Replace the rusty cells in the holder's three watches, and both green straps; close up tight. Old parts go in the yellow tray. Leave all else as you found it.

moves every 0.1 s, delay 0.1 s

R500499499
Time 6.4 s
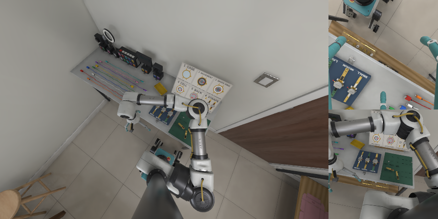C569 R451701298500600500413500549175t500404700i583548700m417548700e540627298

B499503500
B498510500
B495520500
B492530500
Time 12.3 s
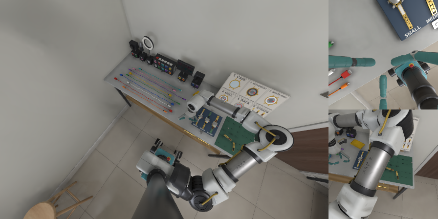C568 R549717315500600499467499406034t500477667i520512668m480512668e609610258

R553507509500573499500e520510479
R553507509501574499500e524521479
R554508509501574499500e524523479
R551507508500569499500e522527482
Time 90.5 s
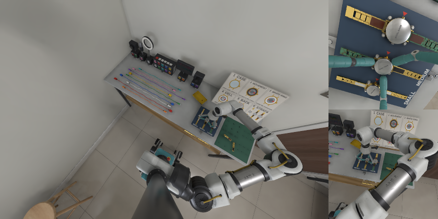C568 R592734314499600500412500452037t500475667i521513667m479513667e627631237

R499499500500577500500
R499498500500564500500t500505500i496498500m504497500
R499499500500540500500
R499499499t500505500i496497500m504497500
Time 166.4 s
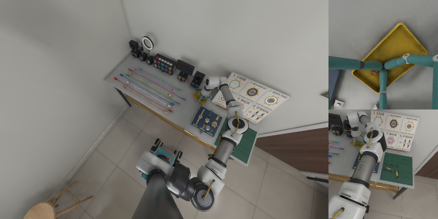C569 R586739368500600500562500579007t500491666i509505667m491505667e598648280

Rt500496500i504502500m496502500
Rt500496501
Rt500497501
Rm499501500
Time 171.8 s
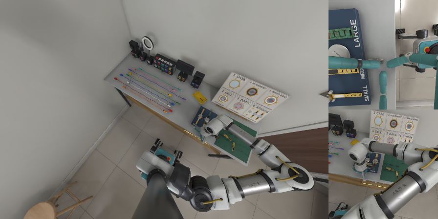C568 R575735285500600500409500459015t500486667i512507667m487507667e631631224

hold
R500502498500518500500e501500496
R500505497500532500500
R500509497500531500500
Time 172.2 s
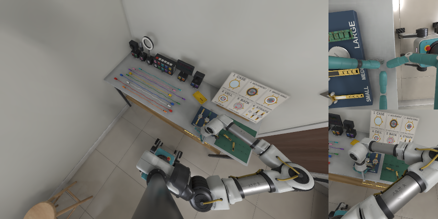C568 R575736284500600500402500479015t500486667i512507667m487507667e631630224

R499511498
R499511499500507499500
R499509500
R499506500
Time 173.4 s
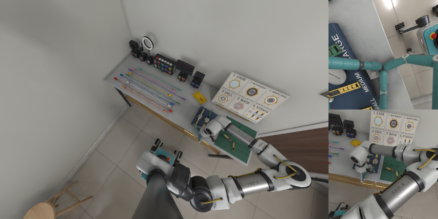C568 R575740284500600500401500490006t500491665i507504665m491506666e631632226

R499496499
R499493499
R499490500t500503499i496498498m504498498
R498486500t500504498i495497497m506498497
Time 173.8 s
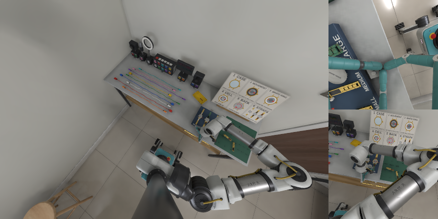C568 R575738284500600500401500490005t500491666i507504666m491505667e631632225

R498485499t500505498i494497497m507497497
R498488499t500505497i493496496m507497496
Rt500506497m508496496
Rt500507496i492495495m509496495
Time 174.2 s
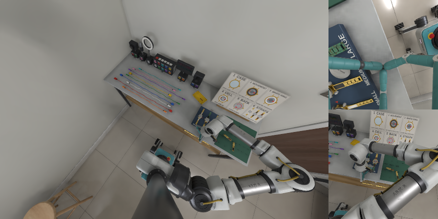C568 R575735284500600500401500490005t500491666i507504666m492505667e631631224

Ri491494495
Rt500508495i490494494m510495494
R499499500m511494494
Rt500509494i489493493m512494493
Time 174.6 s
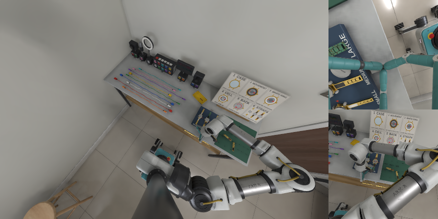C568 R575735284500600500401500490005t500491666i508504666m492505667e631630223

Rt500510494i488493493
R499499501
Rt500509494
hold
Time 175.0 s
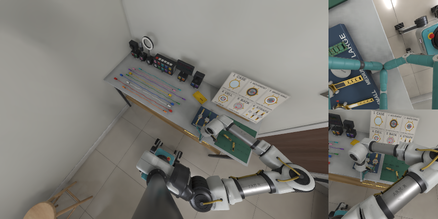C568 R575735284500600500401500490005t500492666i508504666m492505667e631630224

hold
hold
R502494501500488500500e501498494
R506488504500476500500e501495491
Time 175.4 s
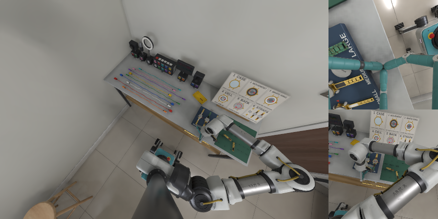C568 R576734284500600500401500483005t500492666i508504666m492505667e631630223

R515485510500467500500
R524486516500465500500
R535491524500464500500
R544494529500464500500
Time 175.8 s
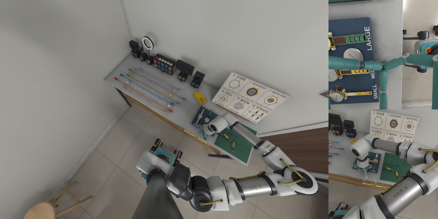C568 R585731290500600500416500446005t500492666i508504666m492505667e632630221

R549497532500463500500
R549498532501463500500e501507501
R544499529501463500500e500504504
R537501524501464499500
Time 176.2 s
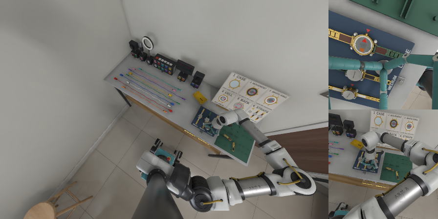C568 R599730299499600500441499419005t500492666i508504666m492505667e632632221

R526504517501466499500
R517508511501470499500
R508509506501479499500
R503508503
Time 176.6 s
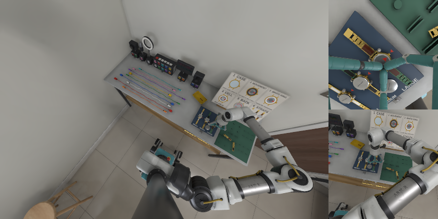C568 R607733305500600500474500403005t500492666i508504666m492505667e632634223

R499505500m513495493
R499503499t500507496i491494495m510496495
Rt500502499i497498499m503498499
Rt500499500i500501500m499500500
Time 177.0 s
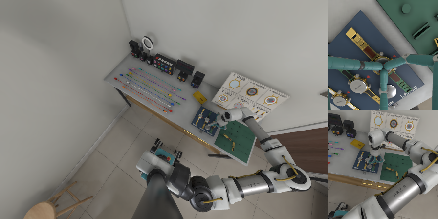C568 R607735305500600501476501403005t500492666i508504666m492506667e632634223

Rt500498500i501501500
R498499500t500497500i502501500m498501500
Ri503501500m497502500
hold
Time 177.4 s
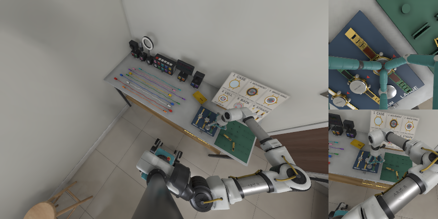C568 R607735305500600501476501403011t500489666i510505666m490507667e632634223

Rm498501500
hold
R499496499
R499492500
R499486500t500499500
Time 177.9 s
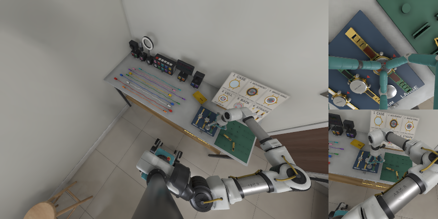C568 R607733305500600501476501403012t500488666i511506666m489507667e632634223

R499483500t500498501i501501500
R499486499i501501501
hold
Rt500499501
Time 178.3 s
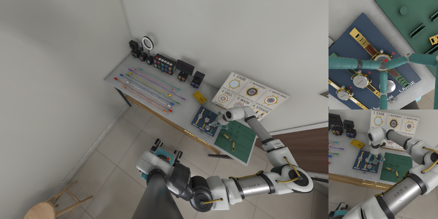C568 R607730305500600501476501403014t500487667i512507667m489507667e632633222

hold
hold
hold
R494499498500477500500t500497500i503502500m497501500
R489499496499454500500t500492500i508505500m492504500e501502498
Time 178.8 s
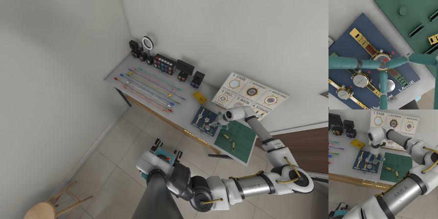C568 R607730305500600501481501402016t500485667i512507667m488507667e632633222

R485499494499435500500t500487500i512507500m488507500e501502498
R484498493500429500500e501502497
R484499493500428500500t500494500e501502497
R484498493500428500500m498501500
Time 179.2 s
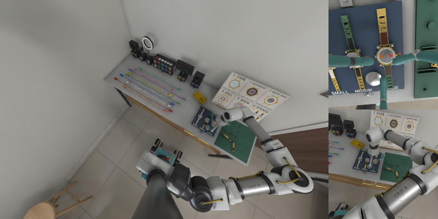C568 R601729302500600500563500422043t500472667i524514667m476514667e632633221

R484499493500428499500
R484499493500427500500
R484500493500427500500e501503498
R485500492500427500500
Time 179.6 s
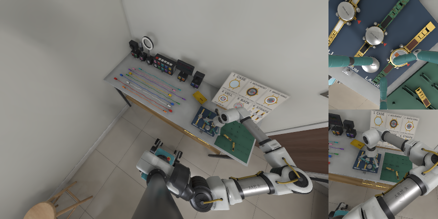C568 R597730300500600500599500484044t500472668i524514667m476514667e632634221

R484501493500428500500
R485503493500428500500
R487506494500433500500e500504501
R491508496500441500500e500505502
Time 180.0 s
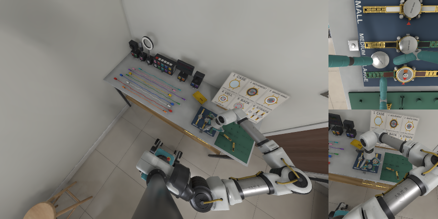C568 R592731298500600500578500562044t500472668i524514667m476514667e632635221

R494506497500460499500
R496504499500478500500
R498500500500492500500
hold
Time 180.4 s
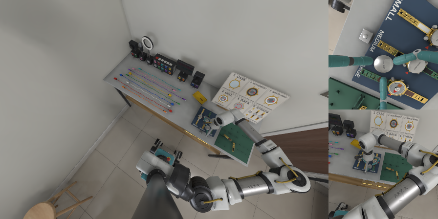C568 R591732297500600500552500586044t500472668i524514667m476514667e632636222

hold
hold
R499503500
R499507500
R499509500
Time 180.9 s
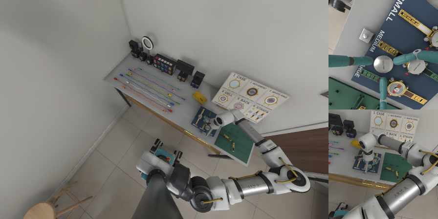C568 R591733297500600500552500586044t500472668i524514667m476514667e632636222

R499508500
R499505500
R499503500
Rm500500501
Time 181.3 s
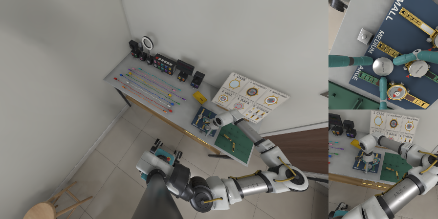C568 R591735298500600500552500586043t500472668i524513666m476514666e633637223

hold
R499502499t500505500i497498501m504498501
hold
Rt500505500i496498501
Rt500503500i496498501m504498501
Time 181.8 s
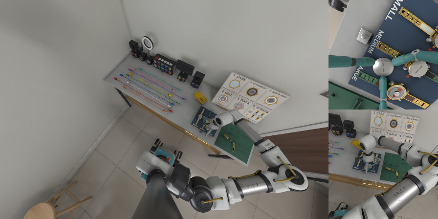C568 R591735298500600501552500586035t500477668i521512666m478512667e633637223

Rt500503499i497499500m503498500
Rt500506496i493496497m508496497
Rt500509494i489494494m512493494
Rt500508496i489494495
R499501498
R499499498
R499496498
R499493499
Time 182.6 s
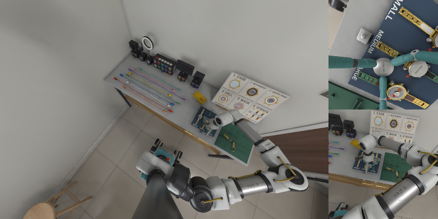C568 R591735297500600500552500586033t500480665i521511666m479512666e632637222

R498489499
R498487500
R498488500
R499492500
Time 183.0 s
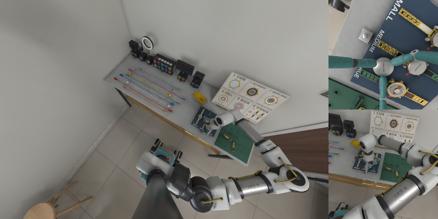C568 R591732297500600500552500586033t500480666i521511666m479512666e632636222

hold
R499498499
hold
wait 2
R503495502500509500500
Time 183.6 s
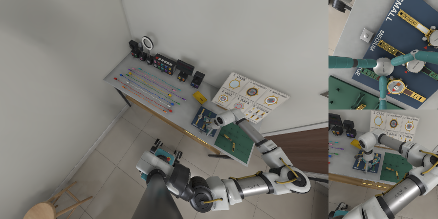C568 R591731297500600500552500586033t500480666i521511666m479512666e632636221

R509492504500519500500
R518491509500526500500e499496499
R526493512500528499500
R530497515500528499500
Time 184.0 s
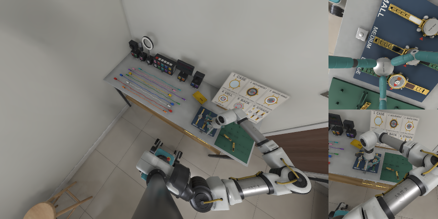C568 R596729300500600500571500570033t500480666i521511666m479512666e632635221

R530501515500528499500
R524505512500526500500
R516508508501523500500
R507509504501516500500
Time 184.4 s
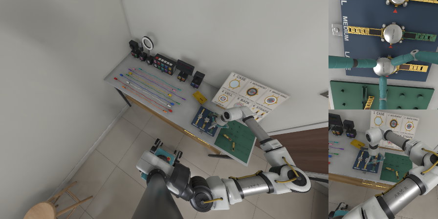C568 R605731304500600500589500546033t500480666i521511666m479512666e632636222

R502509501
R500506500
R499504500500500499500
hold
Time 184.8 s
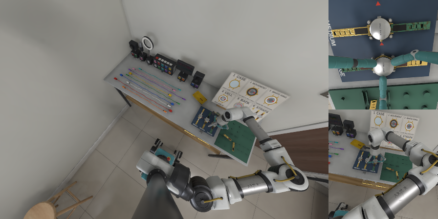C568 R606734305500600500592500539033t500480666i521511666m479512666e632637223

hold
hold
R499500500500524500500t500510495i485493493m515492493
R500501500500549500500t500511494i484492492m516491492e500499500
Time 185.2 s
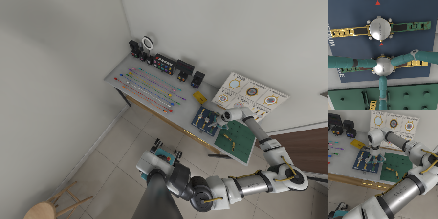C568 R607734305500600500594500534033t500480665i521511666m479512666e633637223

R500501500500569500500
R500500500500576500500e499496502
R499500499500577500500i483492491
R499500499500578500500
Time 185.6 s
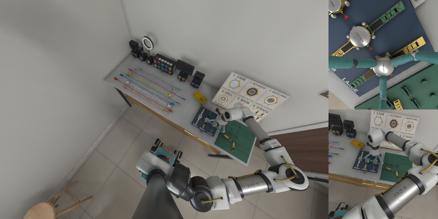C568 R607734305500600500589500455033t500480665i521511666m479512666e632636223

R499500499500578500500t500512494e500499500
R499500499500578500500
R499500499500578500500e499495501
R499500499501577500500
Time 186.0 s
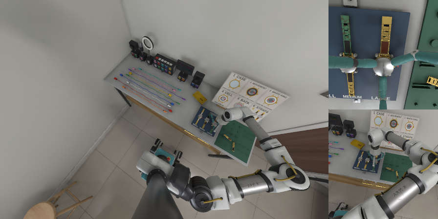C568 R607734305500600500532500405033t500480665i521511666m479512666e632635223

R499500499501577500500
R498500499501577500500e500498499
R498500499500578500500
R498500499500578500500e499496502
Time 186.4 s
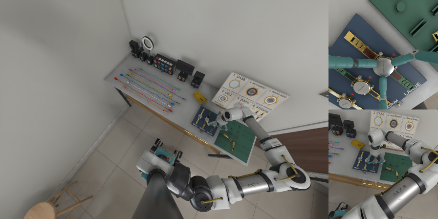C568 R607734305500600500438500422033t500480665i521511666m479512666e632634224

R498500499500578500500
R498500500500577500500e499496502
R498500500500577500500
R498500500500577500500e501506500
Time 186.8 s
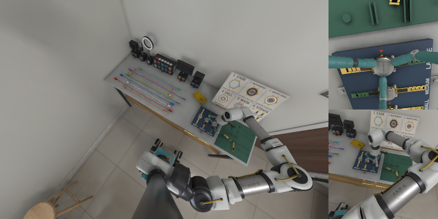C568 R607734305500600500401500488033t500480665i521511666m479512666e631632224

R498500500501577500500
R498500500500573500500t500509496i487494494m513493494
R499500500500553500500t500503499i495498499m505497499
Rt500499500i500500501m500500501
